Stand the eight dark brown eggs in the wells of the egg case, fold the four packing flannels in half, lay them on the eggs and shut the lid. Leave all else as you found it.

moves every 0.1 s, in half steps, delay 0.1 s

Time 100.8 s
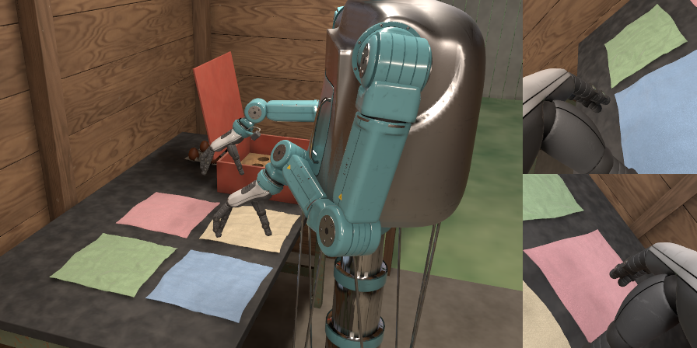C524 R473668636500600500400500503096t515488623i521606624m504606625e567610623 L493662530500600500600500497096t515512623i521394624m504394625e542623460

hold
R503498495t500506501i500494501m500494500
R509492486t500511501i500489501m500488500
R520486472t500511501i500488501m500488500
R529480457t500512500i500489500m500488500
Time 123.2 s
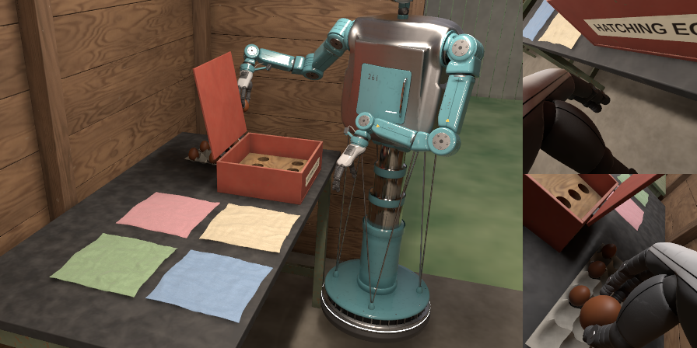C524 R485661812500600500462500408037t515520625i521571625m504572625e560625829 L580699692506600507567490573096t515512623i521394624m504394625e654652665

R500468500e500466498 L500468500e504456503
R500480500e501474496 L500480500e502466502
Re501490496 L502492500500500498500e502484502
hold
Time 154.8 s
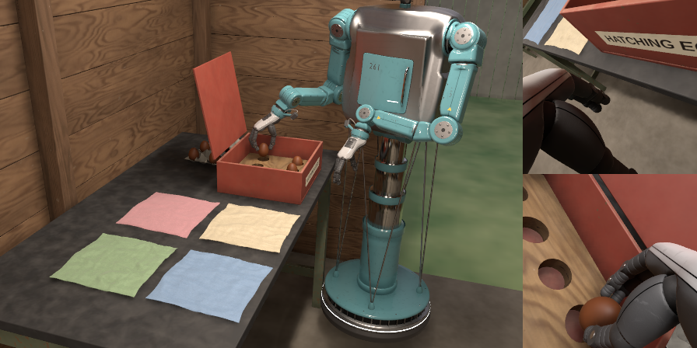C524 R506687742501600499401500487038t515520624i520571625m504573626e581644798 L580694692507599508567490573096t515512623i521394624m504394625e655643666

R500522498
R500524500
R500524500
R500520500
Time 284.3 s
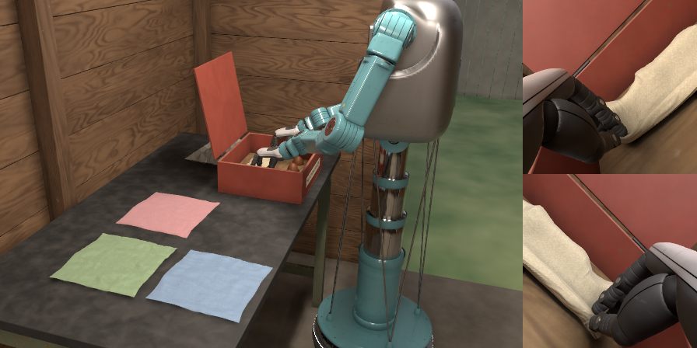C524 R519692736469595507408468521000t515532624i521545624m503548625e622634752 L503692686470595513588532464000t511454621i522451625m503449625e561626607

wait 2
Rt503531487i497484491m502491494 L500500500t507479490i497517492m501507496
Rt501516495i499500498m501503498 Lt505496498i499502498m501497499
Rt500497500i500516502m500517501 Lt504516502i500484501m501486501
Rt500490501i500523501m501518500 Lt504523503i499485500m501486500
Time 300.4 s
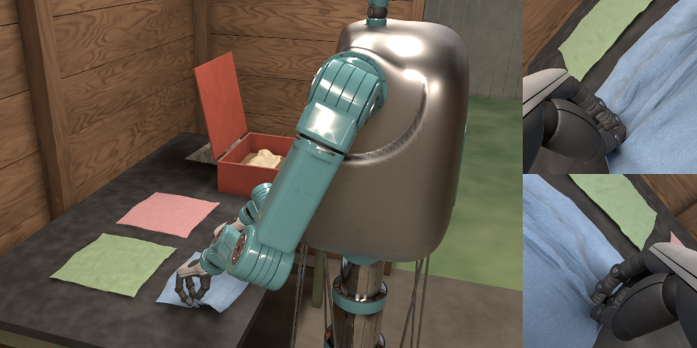C524 R480706567499600501404499527000t520541622i528552624m507545623e569633583 L463705520498600501591502459000t516454621i522450626m505446624e503627444

R501496496 L502500498
R500492498 L502494498i497523488
R500488500m498493496 L502490498
R500486500 L500486500m500510495
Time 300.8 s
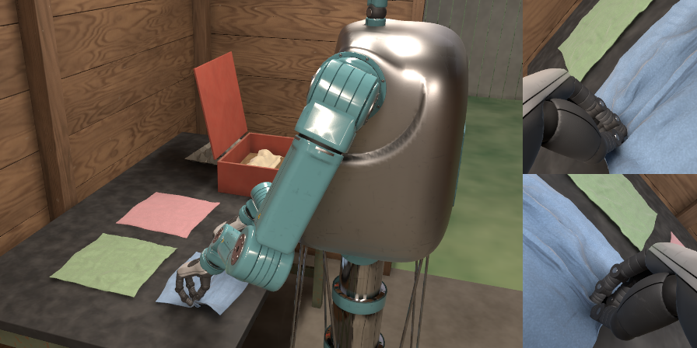C524 R480705566500600501404499527000t520542622i528552624m507546623e569633583 L463705520499600501591501459000t516454621i522450626m505446624e503627444

R500484500 L498484500t503477488
R502482500 L498482500e491494494
R500478500 L500478500e489492494
R500476500 L500476500
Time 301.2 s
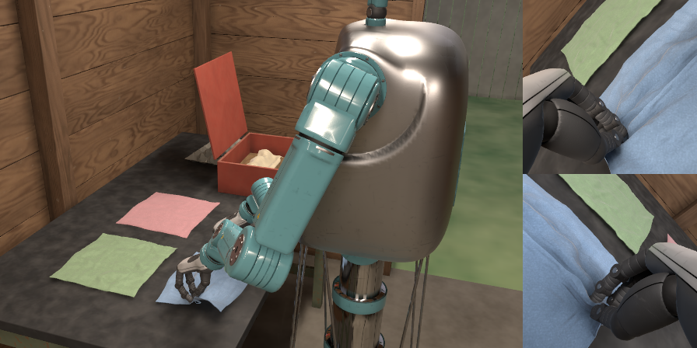C524 R480701566499600501404499527000t520542622i528552624m507546623e570633584 L463701520499600501591501459000t515454621i521450625m504447624e502627442

R500474500 L500474500
R500472500 L498472500
R498468502 L498468502
R495466503 L496464501
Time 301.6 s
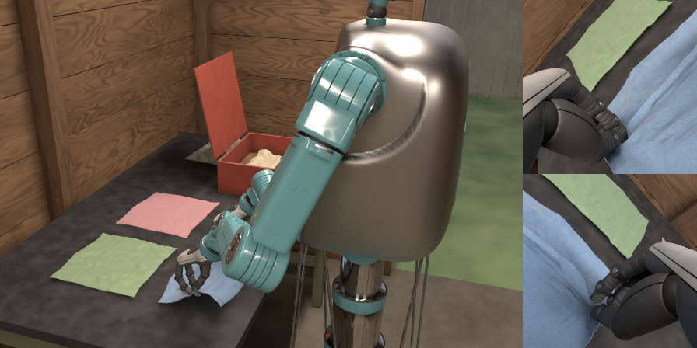C524 R480696566499600501404499527000t520542622i528552624m507546623e571633585 L463696520499600501591501459000t515454621i521450625m504447624e500625440

R493462503 L491460502
R491458502 L489458502
R489456504 L489458502
R489456504e487496516 L491458502
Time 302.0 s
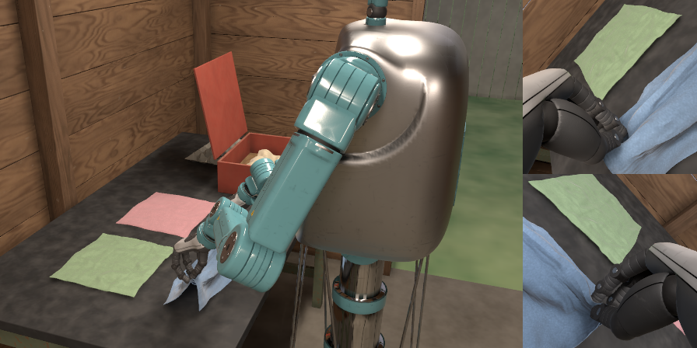C524 R479687567500600501404499527000t520542622i528552624m507546623e571632587 L462687520499600501591501459000t515454621i521450625m504447624e498624439

R489456504 L489456504498500500500
R491456504 L489456504e478488499
R491456504 L489456502e478486499
R491458504 L491458502500500498500
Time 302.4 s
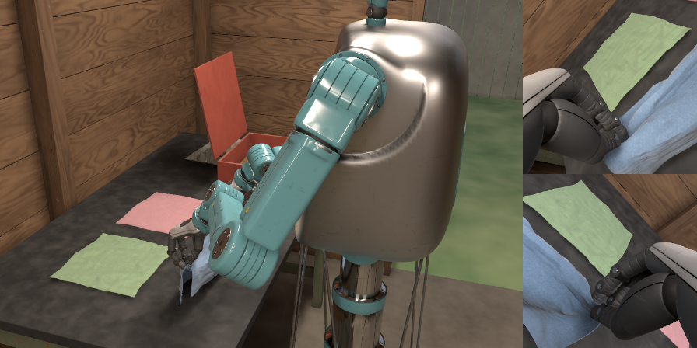C524 R477678568499600501404499527000t520542622i528552624m507546623e568632590 L460678521499600500591501459000t515454621i521450625m504447624e495622438

R491460504 L491460502
R491466502 L491466502
R494476501 L494476501
R498486502 L496486501
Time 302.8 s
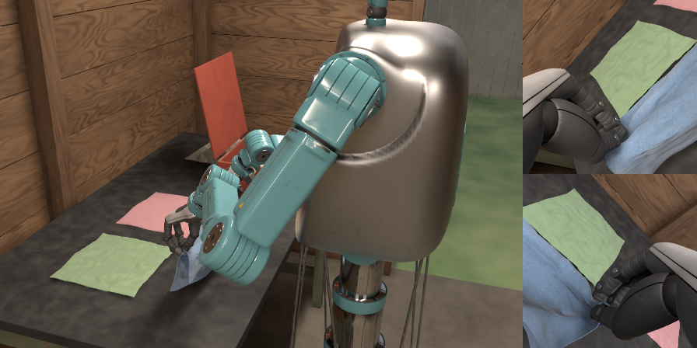C524 R475669568499600501404499527000t520542622i528552624m507546623e565631591 L458669521500600500591500459000t515454621i521450625m504447624e492620438

hold
R500498500 L500498500
hold
hold
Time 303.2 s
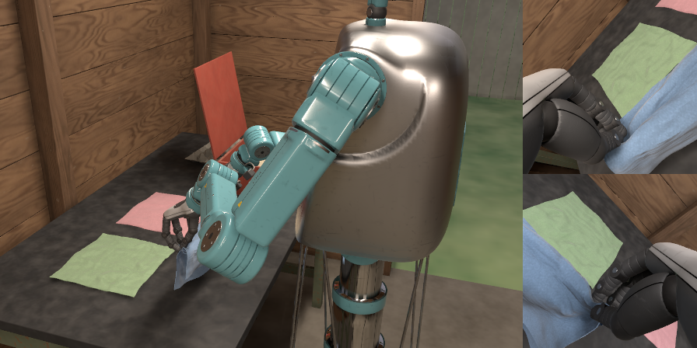C524 R475667569500600501404499527000t520542622i528552624m507546623e565631591 L457667521500600500591500459000t515454621i521450625m504447624e491619438

hold
hold
hold
hold
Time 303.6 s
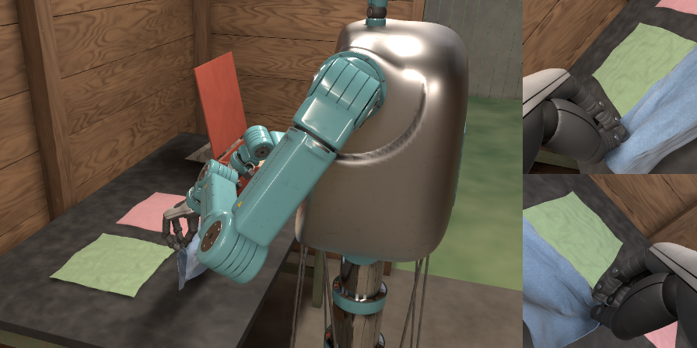C524 R475667568500600501404499527000t520542622i528552624m507546623e565631591 L457667521500600500591500459000t515454621i521450625m504447624e491619438

hold
hold
hold
hold
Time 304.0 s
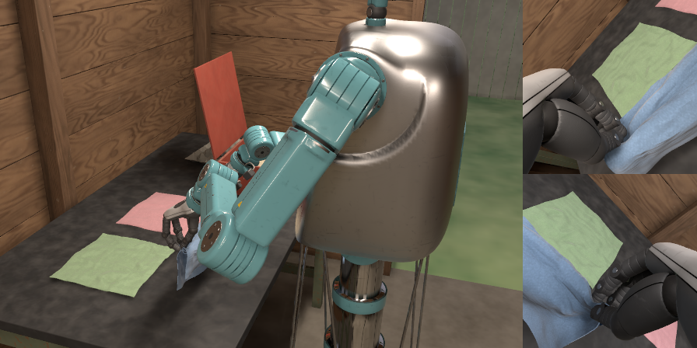C524 R475667568500600501404499527000t520542622i528552624m507546623e565631591 L457667521500600500591500459000t515454621i521450625m504447624e491619438

hold
hold
hold
hold
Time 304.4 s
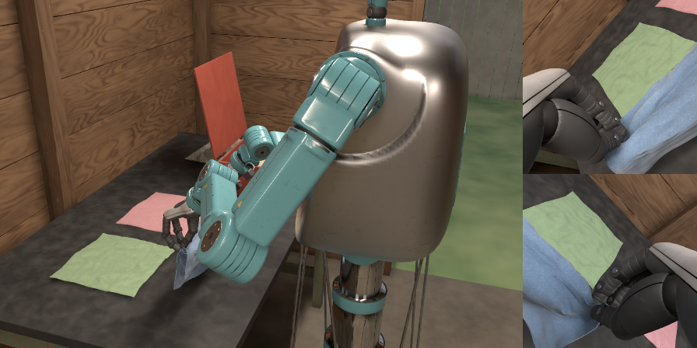C524 R475667568500600501404499527000t520542622i528552624m507546623e565631591 L457667521500600500591500459000t515454621i521450625m504447624e491619438

hold
hold
hold
hold
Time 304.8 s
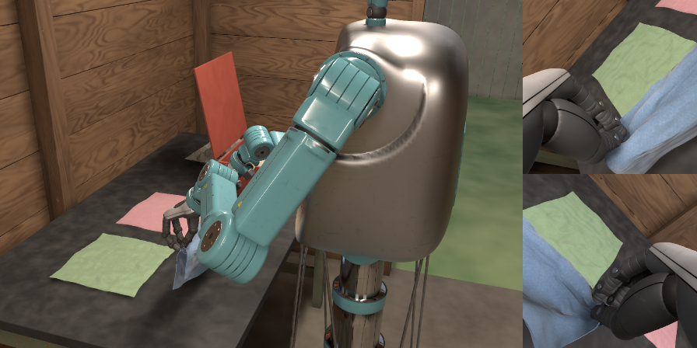C524 R475667568500600501404499527000t520542622i528552624m507546623e565631591 L457667521500600500591500459000t515454621i521450625m504447624e491619438

hold
hold
R500494500 L500494500
R500486500498500498500 L500486500
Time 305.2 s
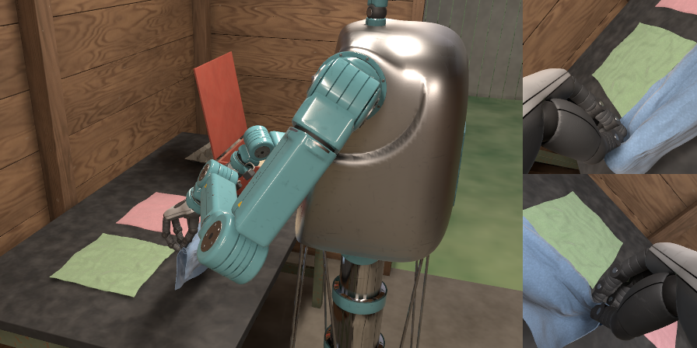C524 R475667568500600501404499527000t520542622i528552624m507546623e565631591 L457667521500600500591500459000t515454621i521450625m504447624e491619438

R500472500 L502472500498500498500
R502462500498500498500 L502462500
R502456498499500496500 L502456500498500498500
R502452498 L502452498498500498500
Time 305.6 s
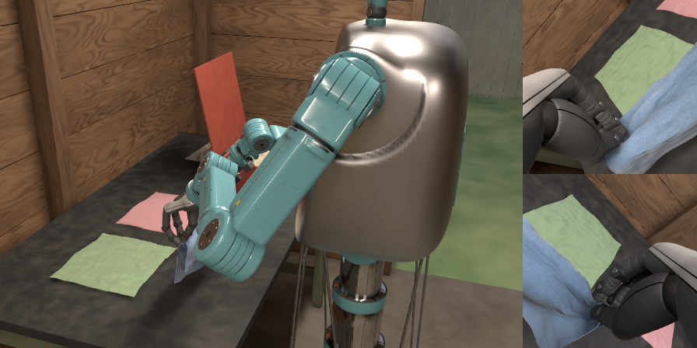C524 R475662569501600500404501528000t520542622i528552624m507546623e563631591 L458662521501600500591499459000t515454621i521450625m504447624e489618438

R502450498499500496500 L504452499499500496500
R502452498499500496500 L504452499497500495500e480484508
R502450498499500496500 L502450500e478484510
R504452501 L502452500498500498500e481486510
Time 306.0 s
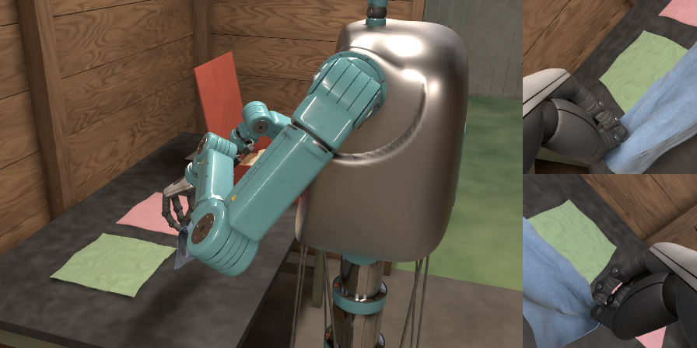C524 R475652568504600499404504527000t520542622i528552624m507546623e558630591 L458652521503600498591496459000t515454621i521450625m504447624e486616439

R502454500499500496500 L502454498499500496500
R502458498 L502458498
R500470500 L502470500498500498500
R500482500500500498500 L502482500
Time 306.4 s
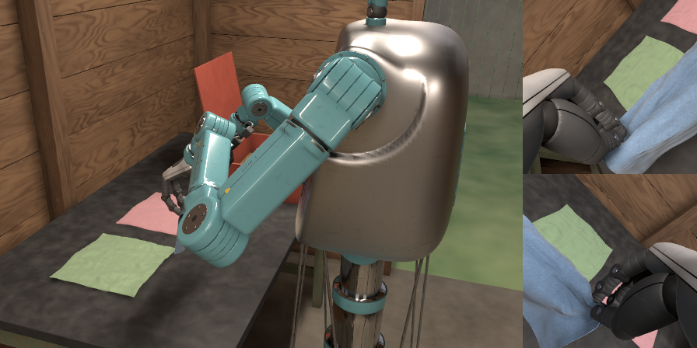C524 R476642568506600498404506527000t520542622i528552624m507546623e553628591 L459642521505600498591494459000t515454621i521450625m504447624e483613441

R500490500 L500490500
hold
hold
hold
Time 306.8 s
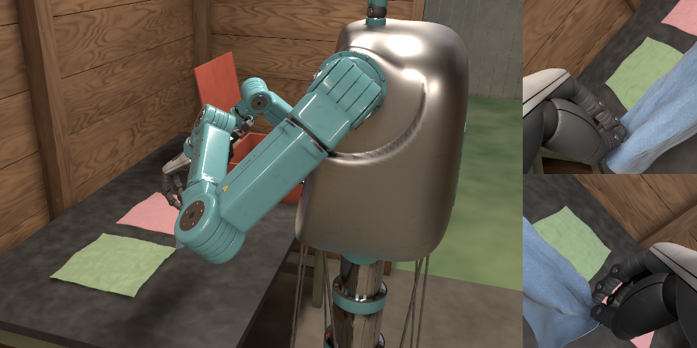C524 R476639568507600498404507527000t520542622i528552624m507546623e551628591 L459639521506600497591493459000t515454621i521450625m504447624e482612442

hold
hold
B500496500
B500491500
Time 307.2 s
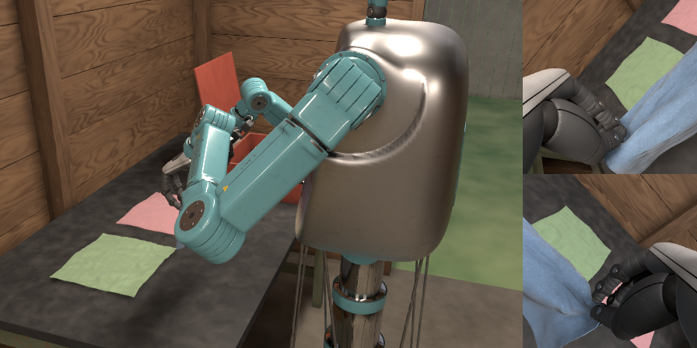C524 R476639568507600498404507527000t520542622i528552624m507546623e551628591 L459639521506600497591493459000t515454621i521450625m504447624e482612442

B499485500
B499478501
B499472501
B498466501
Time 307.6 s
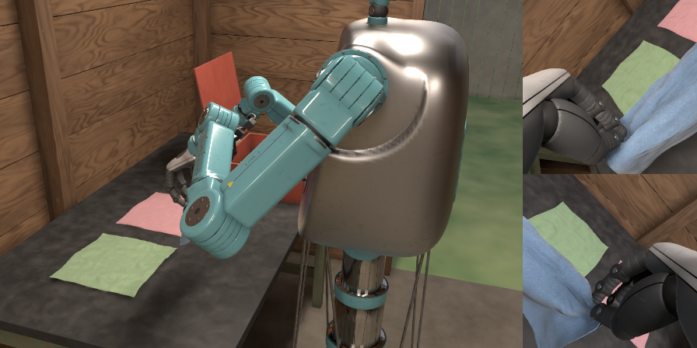C524 R478639574507600499404507527000t520542622i528552624m507546623e553628597 L461639526506600497591493460000t515454621i521450625m504447624e484612448

B498461501
B498456501
B497451501
B497447501
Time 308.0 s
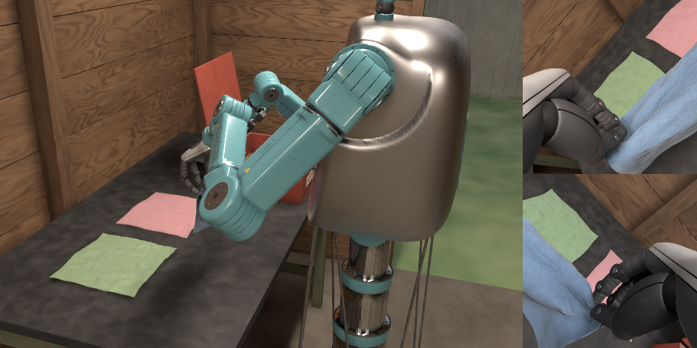C524 R485639589507600499404507527000t520542622i528552624m507546623e560628613 L468639542506600497591493460000t515454621i521450625m504447624e491612463

B497443502
B497440502
B497437502
B497434501
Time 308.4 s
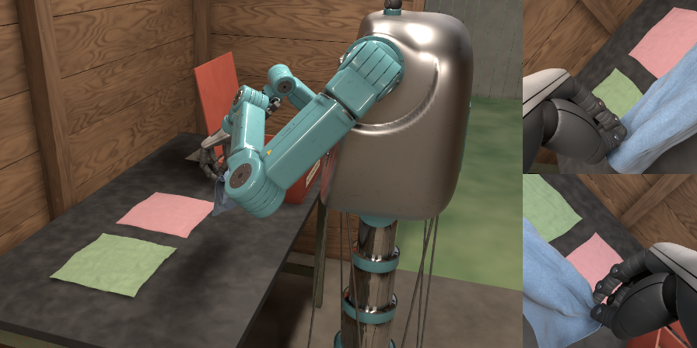C524 R494639612507600499404507527000t520542622i528552624m507546623e569628636 L478639565506600497592493460000t515454621i521450625m504447624e501612487

B497432501
B497430502
B497429502
B496429502
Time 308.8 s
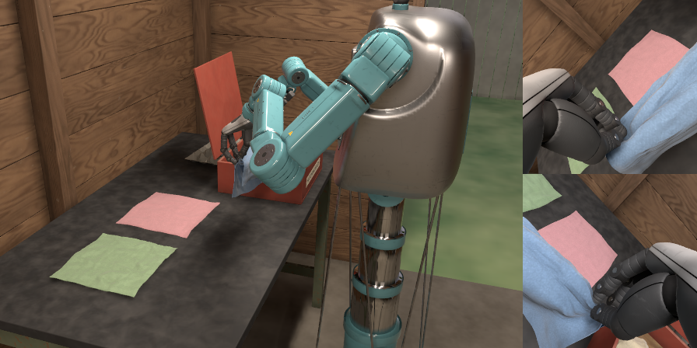C524 R505639640507600499404507526000t520542622i528552624m507546623e580628664 L489639593506600497592493461000t515454621i521450625m504447624e513612515

B496430502
B497431502
B497432502
B497433502
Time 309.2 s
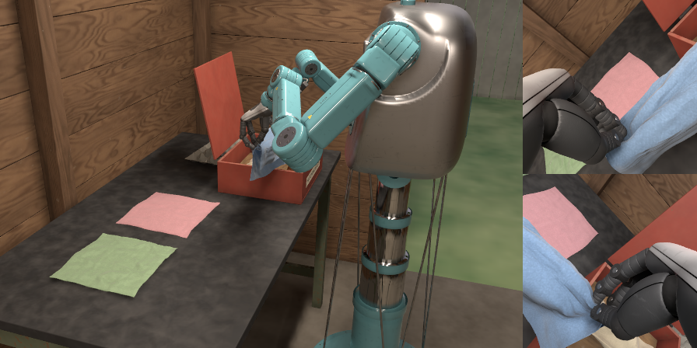C524 R517639669507600499404507526000t520542622i528552624m507546623e591628694 L501639622506600497592493461000t515454621i521450625m504447624e525612544

B497436501
B497439501
R500500498 B497443502
B497447502
